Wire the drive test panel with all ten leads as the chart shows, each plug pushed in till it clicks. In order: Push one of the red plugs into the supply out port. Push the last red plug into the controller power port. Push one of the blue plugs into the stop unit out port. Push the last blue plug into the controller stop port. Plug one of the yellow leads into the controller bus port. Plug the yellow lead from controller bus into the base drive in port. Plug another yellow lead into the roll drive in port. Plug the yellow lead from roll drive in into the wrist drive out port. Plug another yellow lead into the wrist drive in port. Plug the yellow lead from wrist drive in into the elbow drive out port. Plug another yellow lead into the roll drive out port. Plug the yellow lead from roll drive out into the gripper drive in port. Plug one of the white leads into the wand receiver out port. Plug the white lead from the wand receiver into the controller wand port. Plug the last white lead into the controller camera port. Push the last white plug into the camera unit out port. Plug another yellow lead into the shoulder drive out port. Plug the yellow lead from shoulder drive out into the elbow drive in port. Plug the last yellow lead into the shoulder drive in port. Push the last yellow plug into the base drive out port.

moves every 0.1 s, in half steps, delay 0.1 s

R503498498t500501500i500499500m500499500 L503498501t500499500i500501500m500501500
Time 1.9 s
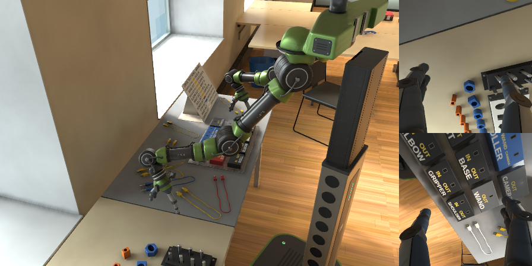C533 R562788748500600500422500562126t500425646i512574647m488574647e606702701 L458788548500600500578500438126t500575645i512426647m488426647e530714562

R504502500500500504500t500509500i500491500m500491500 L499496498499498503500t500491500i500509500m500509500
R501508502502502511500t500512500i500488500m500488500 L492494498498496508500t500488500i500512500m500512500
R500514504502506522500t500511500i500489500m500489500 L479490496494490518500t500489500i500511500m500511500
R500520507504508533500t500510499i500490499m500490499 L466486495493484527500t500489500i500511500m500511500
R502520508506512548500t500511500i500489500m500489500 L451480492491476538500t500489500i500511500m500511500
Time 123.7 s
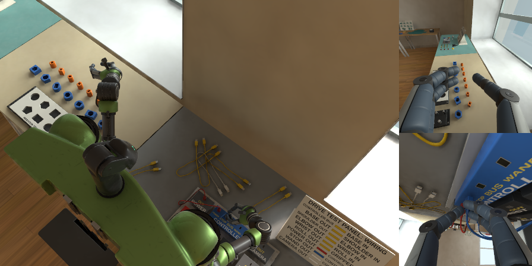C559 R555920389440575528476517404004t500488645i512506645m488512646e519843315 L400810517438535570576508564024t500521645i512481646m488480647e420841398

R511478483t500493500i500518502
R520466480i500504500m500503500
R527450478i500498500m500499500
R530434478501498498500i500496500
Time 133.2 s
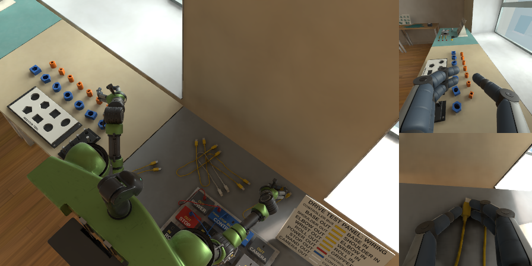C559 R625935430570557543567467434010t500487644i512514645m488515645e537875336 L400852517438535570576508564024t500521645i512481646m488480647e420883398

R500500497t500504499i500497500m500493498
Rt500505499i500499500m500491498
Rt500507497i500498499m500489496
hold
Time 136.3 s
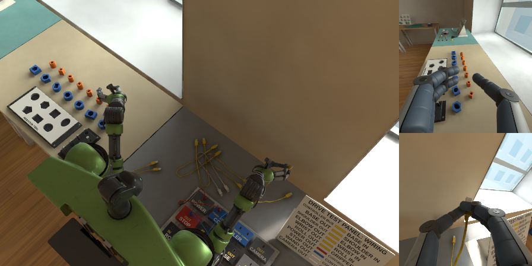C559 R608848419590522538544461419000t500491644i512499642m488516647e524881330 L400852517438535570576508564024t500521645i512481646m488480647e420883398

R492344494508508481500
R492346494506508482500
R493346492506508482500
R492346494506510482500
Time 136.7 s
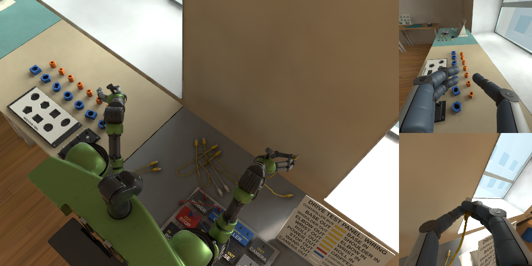C559 R607823419593512534536460416001t500490644i512502643m488515647e530876340 L400852517438535570576508564024t500521645i512481646m488480647e420883398

R492344494508510481500
R494344495508510481500
R494346495506508482500
R495358494505508484500
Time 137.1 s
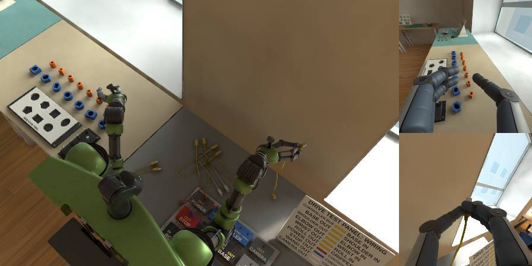C559 R607799418596501530528460413001t500490644i512502643m488515647e536868353 L400852517438535570576508564024t500521645i512481646m488480647e420883398

R495374494504506485500
R495402494504504488500
R496428495503504490500
R496458495502502494500
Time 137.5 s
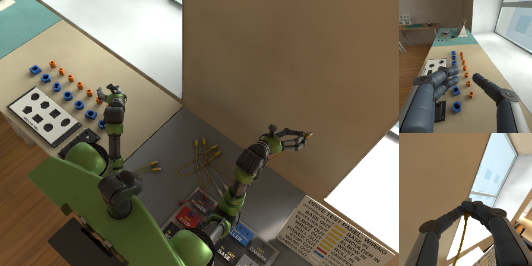C559 R606778418596492526521460411001t500490644i512502643m488515647e542857364 L400852517438535570576508564024t500521645i512481646m488480647e420883398

R499478494
hold
hold
hold
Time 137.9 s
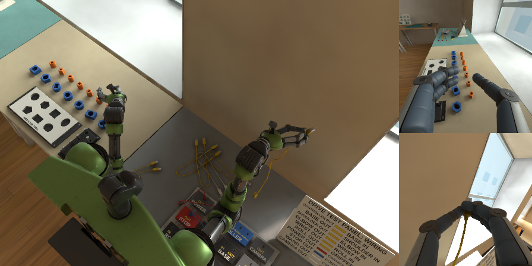C559 R605773418596490525519460410001t500490644i512502643m488515647e543854367 L400852517438535570576508564024t500521645i512481646m488480647e420883398

hold
hold
hold
hold
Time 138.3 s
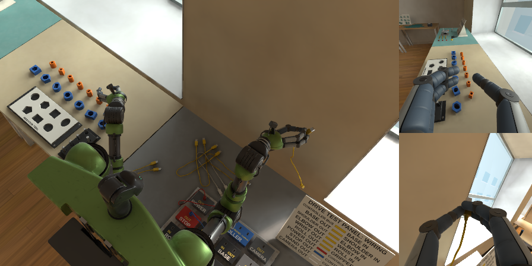C559 R606773417596490525519460410001t500490644i512502643m488515647e543854367 L400852517438535570576508564024t500521645i512481646m488480647e420883398

hold
R501498496
hold
hold
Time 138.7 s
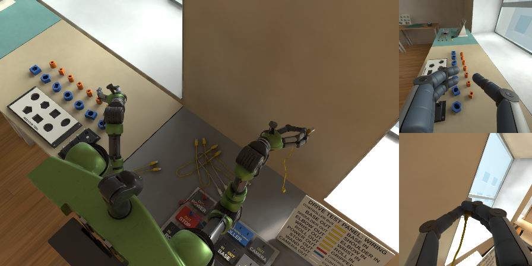C559 R606773417596490525519460410001t500490644i512502643m488515647e543854367 L400852517438535570576508564024t500521645i512481646m488480647e420883398

hold
hold
hold
hold
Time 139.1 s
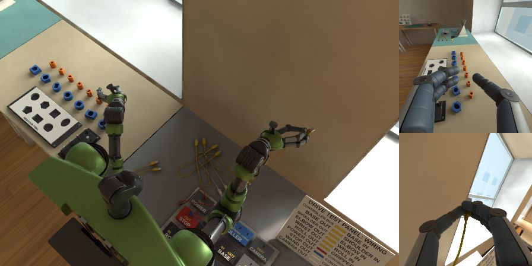C559 R606773417596490525519460410001t500490644i512502643m488515647e543854367 L400852517438535570576508564024t500521645i512481646m488480647e420883398

hold
hold
hold
hold
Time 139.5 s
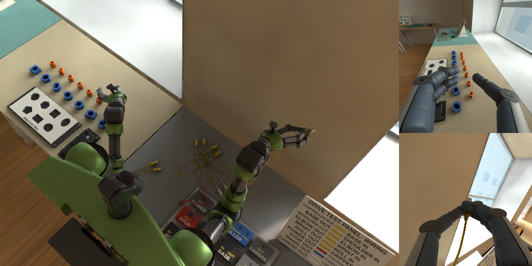C559 R606773417596490525519460410001t500490644i512502643m488515647e543854367 L400852517438535570576508564024t500521645i512481646m488480647e420883398

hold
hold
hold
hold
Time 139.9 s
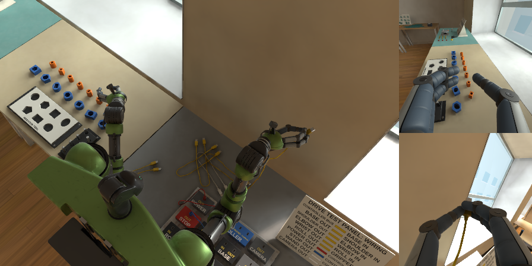C559 R606773417596490525519460410001t500490644i512502643m488515647e543854367 L400852517438535570576508564024t500521645i512481646m488480647e420883398

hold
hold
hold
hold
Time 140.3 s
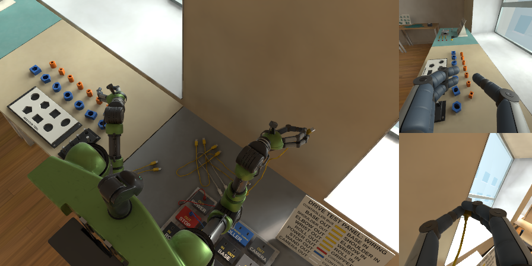C559 R606773417596490525519460410001t500490644i512502643m488515647e543854367 L400852517438535570576508564024t500521645i512481646m488480647e420883398

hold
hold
Rt500507498m500482492
hold
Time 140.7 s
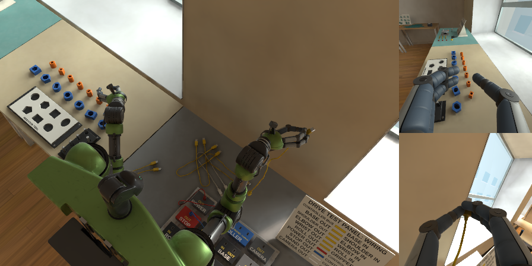C559 R606773417596490525519460410001t500490644i512502643m488515647e543854367 L400852517438535570576508564024t500521645i512481646m488480647e420883398

hold
hold
Rt500509496m500484493
hold
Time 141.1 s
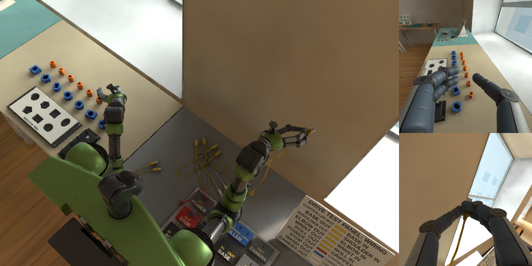C559 R606773417596490525519460410002t500489645i512502643m488514646e543854367 L400852517438535570576508564024t500521645i512481646m488480647e420883398

hold
hold
hold
hold
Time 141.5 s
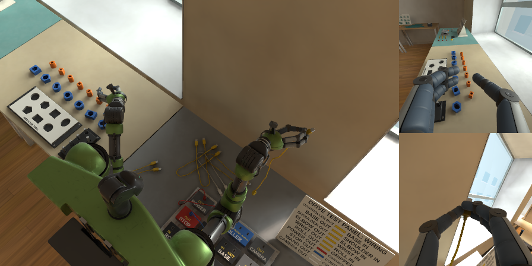C559 R606773417596490525519460410002t500489645i512502643m488514646e543854367 L400852517438535570576508564024t500521645i512481646m488480647e420883398

hold
hold
R502506504499496504500
R507516513497492508500
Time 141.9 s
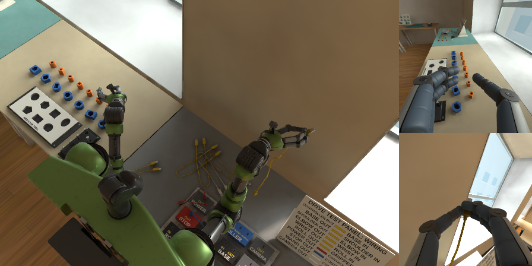C559 R606773417596490525519460410002t500489645i512502643m488514646e543854367 L400852517438535570576508564024t500521645i512481646m488480647e420883398

R515532529493486515500
R520546543490480523500
R524562554487472530500
R524574557485468536500
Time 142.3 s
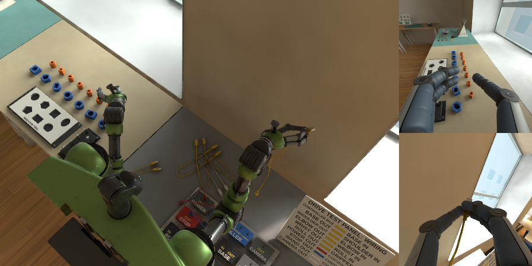C559 R607777422595497531527459413002t500489645i512502643m488514646e545854366 L400852517438535570576508564024t500521645i512481646m488480647e420883398

R517588549485472539500t500511495i500499499
R507596533484478541500t500513494i500497499m500482492
R490604510485490539500t500516493i500495498m500480491
R474612488485502539500t500514493i500497498
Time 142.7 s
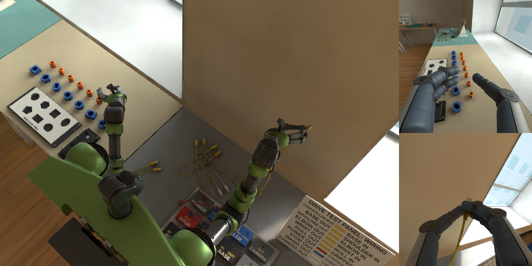C559 R610791431588518544548460422001t500489645i512501642m488514646e549853364 L400852517438535570576508564024t500521645i512481646m488480647e420883398

R460618466486514537500t500511495i500500499m500482493
R453620453486522537500t500508497i500503501m500484494
R455620444487526536500
R461616442490526535500t500511495i500499500m500482492
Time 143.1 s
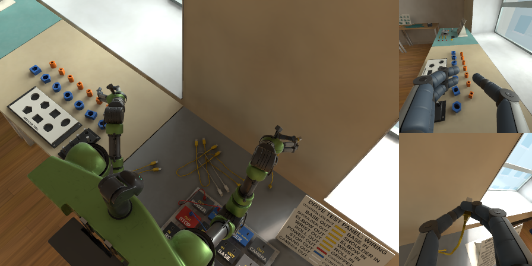C559 R605809428584539539553464423001t500490645i512500642m488515647e545858361 L400852517438535570576508564024t500521645i512481646m488480647e420883398

R475612445493522538500t500514494i500497499m500480491
R485608451498520539500t500508496i500501500m500484493
R493606454501518541500t500508497
R496604456505516542500i500502501
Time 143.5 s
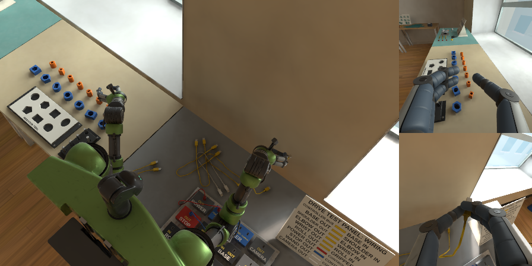C559 R600828419578556527549471418001t500490645i512500642m488515647e540866354 L400852517438535570576508564024t500521645i512481646m488480647e420883398

R496600456507516543500
R493598457506516545500
R487596455506518545500
R484596455506518545500
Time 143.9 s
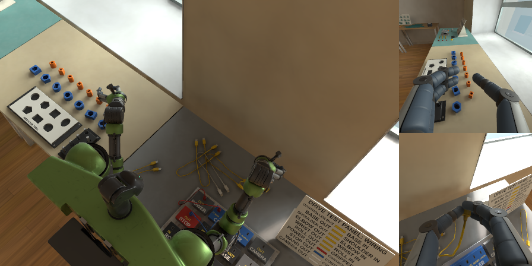C559 R599845413566572522546484413002t500489645i512502643m488514646e538871346 L400852517438535570576508564024t500521645i512481646m488480647e420883398

R480592454506520545500
R476588453506520548500
R471586452506520548500
R468582453506520548500
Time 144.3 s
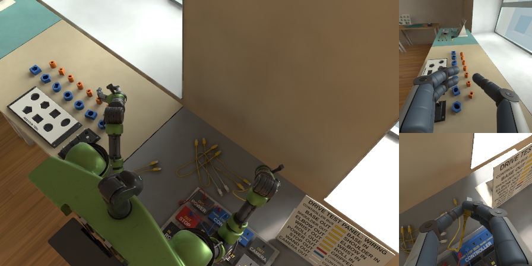C559 R596860406548586518539498408002t500489645i512502643m488514646e536875338 L400852517438535570576508564024t500521645i512481646m488480647e420883398

R464578452506520548500
R460574454506520548500
R457570454506522548500
R454566454506522548500
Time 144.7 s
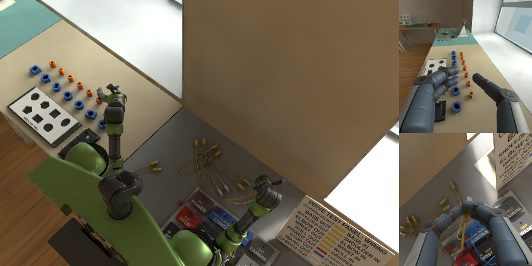C559 R590873399526595517528509404002t500489645i512502643m488514646e532879330 L400852517438535570576508564024t500521645i512481646m488480647e420883398

R452560458506522551500
R450556456506522551500
R448550459506524551500
R445546460506524551500
